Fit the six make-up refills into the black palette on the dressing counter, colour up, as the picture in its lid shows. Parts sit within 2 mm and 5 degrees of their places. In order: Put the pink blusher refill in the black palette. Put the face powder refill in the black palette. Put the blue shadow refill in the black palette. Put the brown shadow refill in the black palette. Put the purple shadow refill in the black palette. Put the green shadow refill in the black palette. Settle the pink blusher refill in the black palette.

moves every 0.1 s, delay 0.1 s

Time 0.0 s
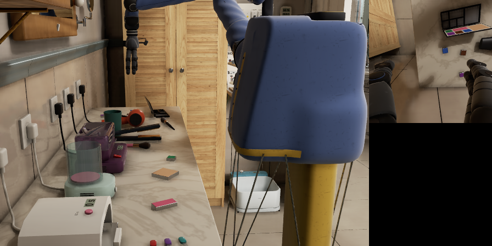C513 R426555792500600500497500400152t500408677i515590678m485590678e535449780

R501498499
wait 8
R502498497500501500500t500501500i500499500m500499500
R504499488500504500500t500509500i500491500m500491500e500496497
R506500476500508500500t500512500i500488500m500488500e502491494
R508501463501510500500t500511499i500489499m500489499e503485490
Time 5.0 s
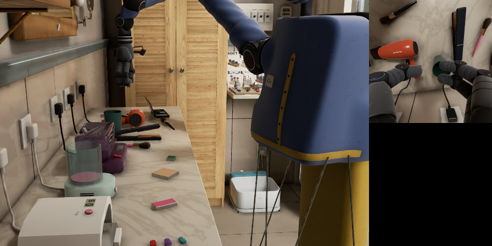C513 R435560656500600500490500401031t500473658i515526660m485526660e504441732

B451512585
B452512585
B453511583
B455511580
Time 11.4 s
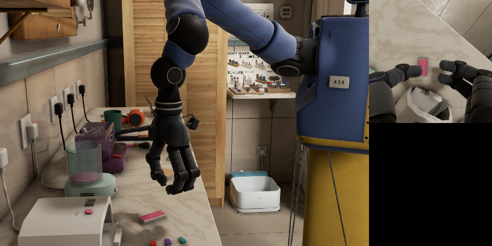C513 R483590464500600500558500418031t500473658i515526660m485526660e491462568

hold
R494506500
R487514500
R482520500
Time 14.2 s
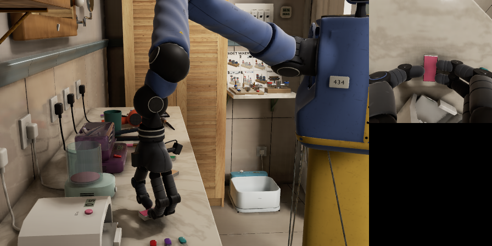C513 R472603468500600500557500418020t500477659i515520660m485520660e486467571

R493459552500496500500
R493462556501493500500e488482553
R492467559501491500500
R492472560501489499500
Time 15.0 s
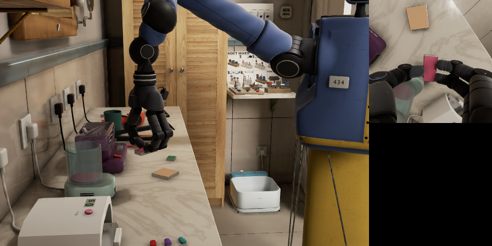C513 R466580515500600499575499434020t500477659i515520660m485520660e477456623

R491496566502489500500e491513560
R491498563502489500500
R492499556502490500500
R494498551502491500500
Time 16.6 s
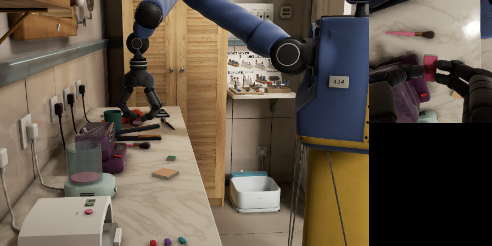C513 R454579594500600500597500477020t500477659i515520660m485520660e494451692

R496500541501491500500
R497500529501492500500
R498501518501494500500
hold
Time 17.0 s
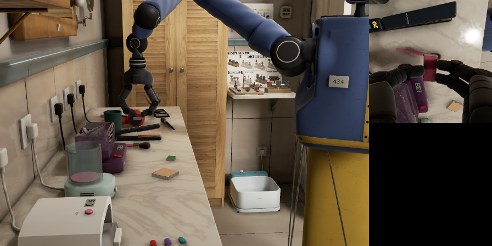C513 R452580609500600500599500489020t500477659i515520660m485520660e501449699

hold
hold
R502498501 B500500496
B500500484
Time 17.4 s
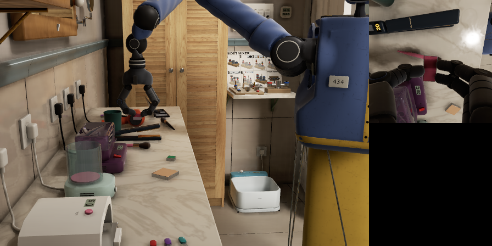C513 R451580611500600500600500490020t500477659i515520660m485520660e502448699

B500500467
B500500451
B500500440
B500500437
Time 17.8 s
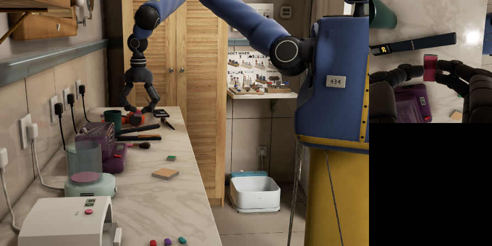C513 R451580633500600500598500480020t500477659i515520660m485520660e513448719

B500500442
B500500453
B500500470
hold
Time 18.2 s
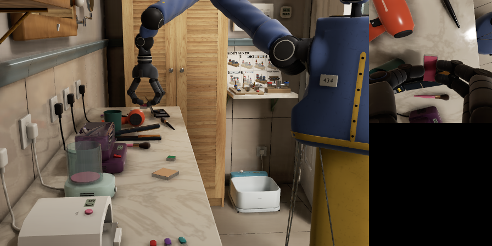C513 R455580665500600500594500465020t500477659i515520660m485520660e526448738

hold
hold
R501499500
hold
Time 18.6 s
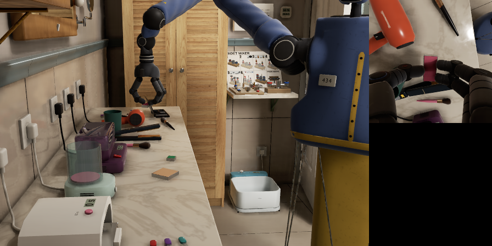C513 R455580667500600500593500464020t500477659i515520660m485520660e527448738

hold
hold
R503499513500497501500
R505500528500493501500
R508501544500492501500
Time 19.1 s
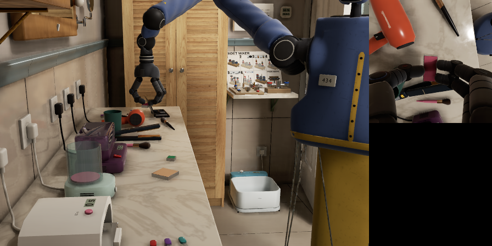C513 R455581670500600500594500467020t500477659i515520660m485520660e530447740

R509501553500492501500
R509501557500492502500
R508501557500491502500
R508502557500491502500
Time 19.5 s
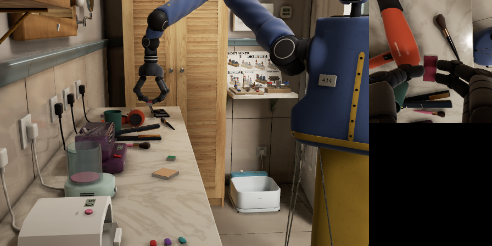C513 R458582692498600500598502479020t500477659i515520660m485520660e545444747

R508502558500492501500
R509502558500492501500
R509502557501492502500
R508502557501492502500
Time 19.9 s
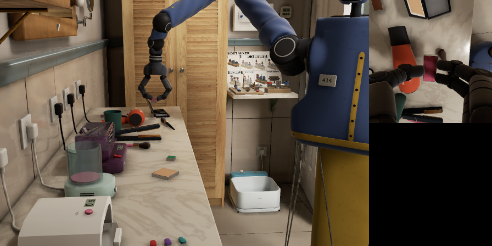C513 R461584716497600498600503491020t500477659i515520660m485520660e558442751

R508502557501492502500
R508504557501492502500
R508506556501492501500m500494497
R508510555501492501500
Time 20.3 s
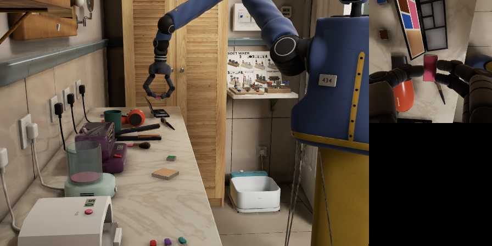C513 R464586740494600498600506503020t500477659i515520660m485520660e566441754

R507516552501492502500
R506524543501492502500
R505529532501492502500
R503528519501493502500
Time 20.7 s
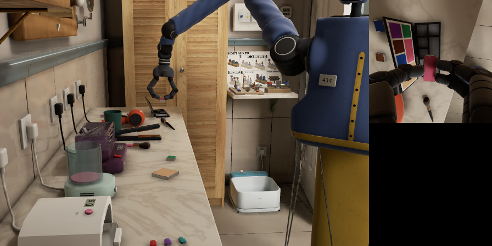C513 R467594760493600497599507515020t500477659i515520660m485520660e567445757

R502521510501495502500
R501510503502497501500
R501502500
hold
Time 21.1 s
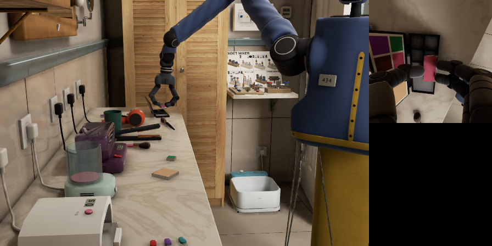C513 R467602765491600498597509522020t500477659i515520660m485520660e565447759

hold
hold
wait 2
R500499498
hold
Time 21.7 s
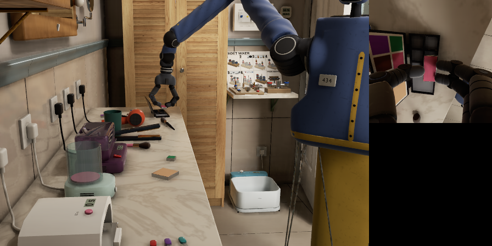C513 R467602765491600498597509522020t500477659i515520660m485520660e565448759

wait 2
R500500499
R499502500
R499504500
R499504500
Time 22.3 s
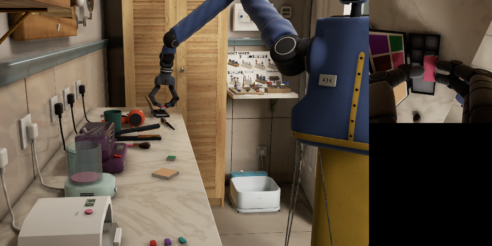C513 R467603765491600498597509522020t500477659i515520660m485520660e564448759

R500504500
R500504500
R500504499
R500503499
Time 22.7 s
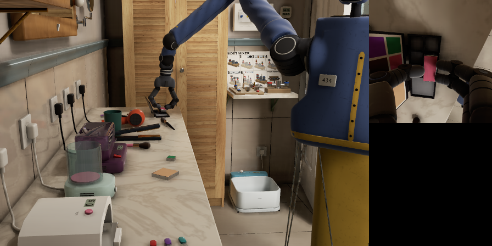C513 R466606765491600498597509522020t500477659i515520660m485520660e563450760

R500503499
R501503499
R501502498
hold
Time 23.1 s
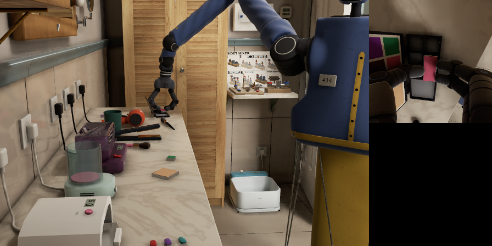C513 R467607765491600499597509522020t500477659i515519660m485519660e563450760

R500499499
hold
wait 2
R500498499t500504498i500498499m500497498
R500497499t500501500i500499500m500499500
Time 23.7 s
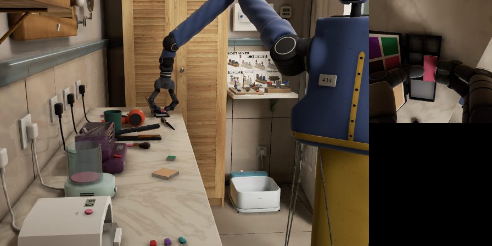C513 R466607765491600498597509522020t500477659i515520660m485519660e563451760

Rt500499500i500501500m500501500
R501497499t500497500i500503500m500503500
Rt500496500i500504500m500504500
Rt500498500i500504500m500504500
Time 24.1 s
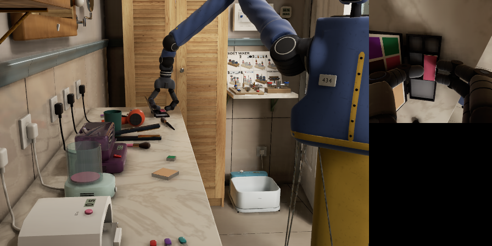C513 R467607765491600498597509522025t500474659i515522660m485522660e563450760

hold
hold
R500487495500501500500
R500473489500502500500t500497500i500503500m500503500e505493497
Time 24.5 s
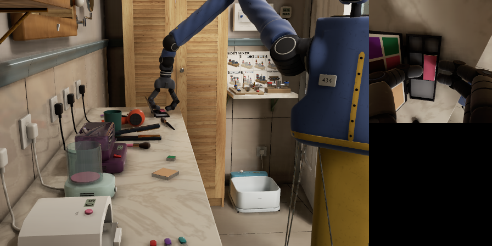C513 R466606764491600498597509521028t500474659i515524660m485524660e563449759

R502459477500503499500t500490501i500512502m500512502
R503454464499505499500t500489503i500513504m500513504
R503461449499506499500i500509504
R503472439499506499500m500504502
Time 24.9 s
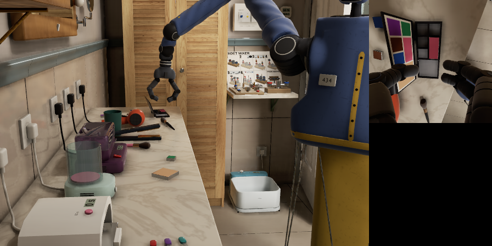C513 R467589751492600499599508515051t500463661i515536664m485536664e569441755

R502484434499506499500
R503491432499506498500
R503497431499506498500
R504498431499506499500t500499500
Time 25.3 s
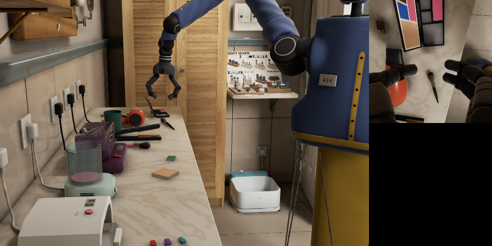C513 R468584724493600499600507506053t500462662i515537664m485537664e566438751

R504499430499505499500t500499501
R504499431499505499500e468510495
R503500431499506499500
R504500431499506499500
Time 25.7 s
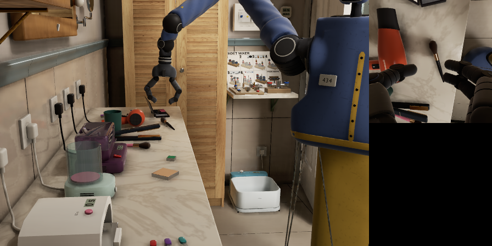C513 R470584695494600499600506497054t500461663i515537664m485537664e554440748

R504500432499506499500
R504499431499506499500
R504499432499506499500
R504499432499506499500
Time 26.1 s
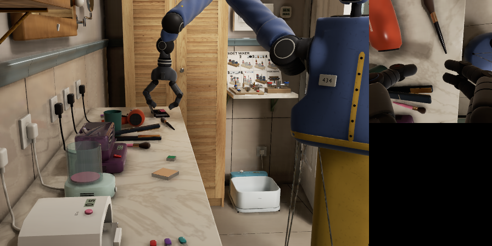C513 R471584667495600500599505488054t500461663i515537664m485537664e536444742

R504499433499505499500
R505499435499505499500
R505499440499505500500
R504499446499505500500
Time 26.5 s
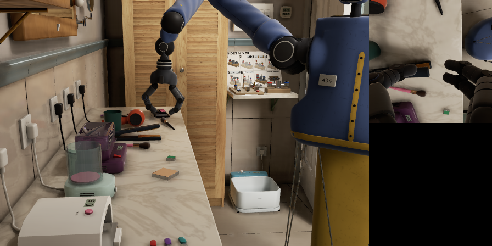C513 R473584640496600500598504480054t500461663i515537664m485537664e516450730

R504499451499504500500e462522477
R504499457499503499500e461535484
R503499461499503499500e466532485
R502499464499503500500e472521481
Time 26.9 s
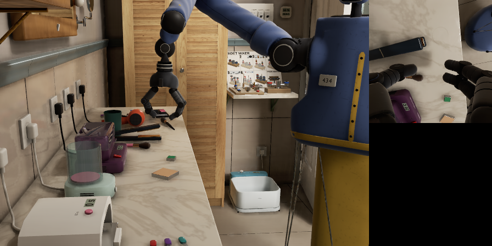C513 R473585621497600500597503475054t500461663i515537664m485537664e501460720

R503498463499503500500e478506472
R504498462499503500500e483495467
R504498461500504500500e485489462
R503498460499504500500e487489461
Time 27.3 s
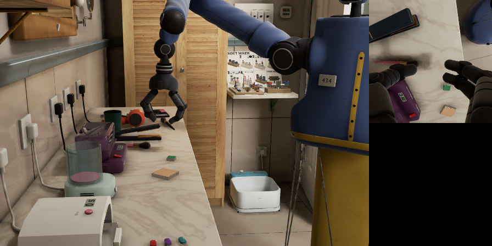C513 R474584605497600500595503470054t500461663i515537664m485537664e493457704

R503499455499504499500
R504499450499504499500
R504499443499505500500
R505499437498505500500
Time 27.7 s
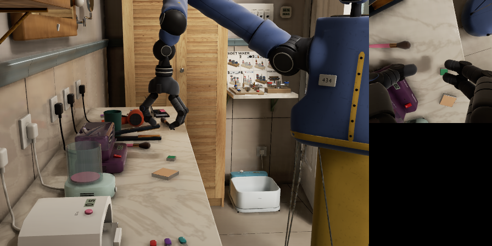C513 R475585585497600501593503463054t500461663i515537664m485537664e489449681

R505501434498505499500
R504504433499506499500
R504509434499506499500
R504516437498506500500
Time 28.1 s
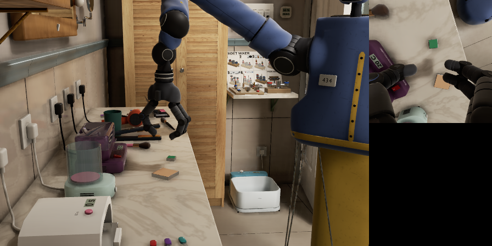C513 R477587557499600501590502456054t500461663i515537664m485537664e486446651

R504521445498505500500e487523449
R503523457499505500500e482533462
R502523469499505500500e483533474
R501519480498504500500e484530485
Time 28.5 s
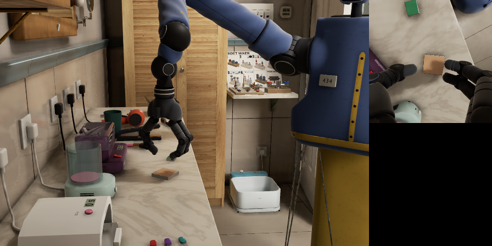C513 R478597538500600501586501449054t500461663i515537664m485537664e481456632

R502513488499503500500e486526494
R502505496499501500500
hold
hold
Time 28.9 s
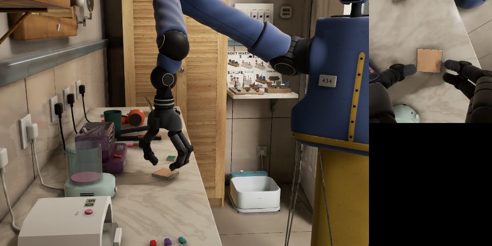C513 R478601534500600500585500447054t500461663i515537664m485537664e478462630

R501498500
hold
hold
R501499501
R501498502
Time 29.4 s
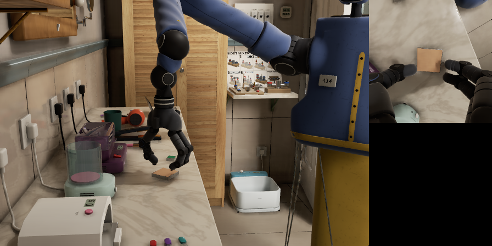C513 R478601534500600500585500447054t500461663i515537664m485537664e478462631

hold
hold
hold
R500508499500501500500
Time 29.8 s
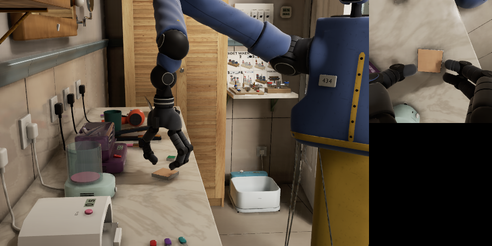C513 R478601535500600500585500447054t500461663i515537664m485537664e478462631

R499516498500502500500
R499517499
R500511500t500503497i500496496m500496496
R501505501t500505496i500495496m500495496
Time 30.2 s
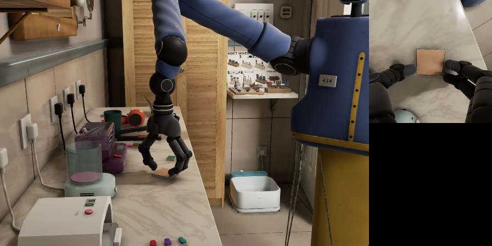C513 R477607534500600500584500445053t500461663i515537664m485537664e477465629

Rt500502498i500500499m500500499
Rt500501501i500500501m500500501
Rt500503501i500498501m500498501
R501499500t500503501i500499501
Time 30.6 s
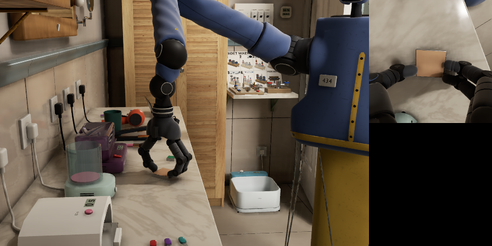C513 R477607534500600500584500445050t500462661i515535662m485535662e477465629

R502498500t500504499i500497499m500497499
hold
R502498500
R501497500
Rt500505497m500496498
R501497500
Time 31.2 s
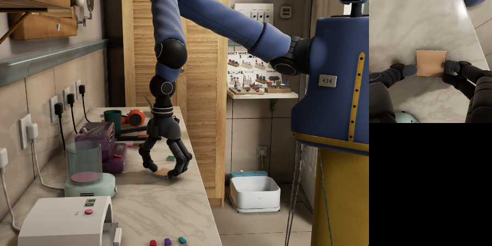C513 R477607534500600500584500445050t500463662i515535662m485535662e477465629

Rt500506497i500496498m500495498
hold
hold
hold
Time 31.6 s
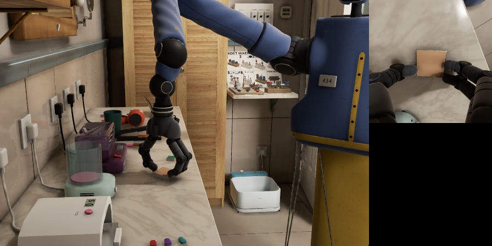C513 R477607534500600500584500445050t500463661i515535662m485535662e477465629

hold
R502498501
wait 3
R501488506500501500500
R501476514500502500500
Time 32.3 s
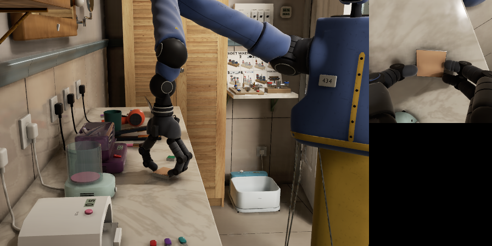C513 R477607535500600500584500445050t500463661i515535662m485535662e477464630

R500466529500504500500
R499462543500506500500e501491552
R497463553500507500500
R497467558501507500500
